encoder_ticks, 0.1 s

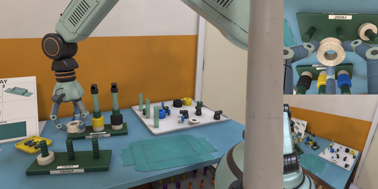R joints -40 39 87 -5 51 12, 424 363 154, -1 -2 -100, 85 52 -2, 46, tips 0 -31 146, 26 16 146, -27 15 146. Torso joints 307. Base. Camera -154 449 406, 82 -50 -28, -53 -85 -3
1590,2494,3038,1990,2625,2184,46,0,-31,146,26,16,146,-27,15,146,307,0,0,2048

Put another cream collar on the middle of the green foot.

1580,2540,2986,1990,2628,2203,31,0,-20,143,12,8,141,-13,7,141,307,0,0,2048
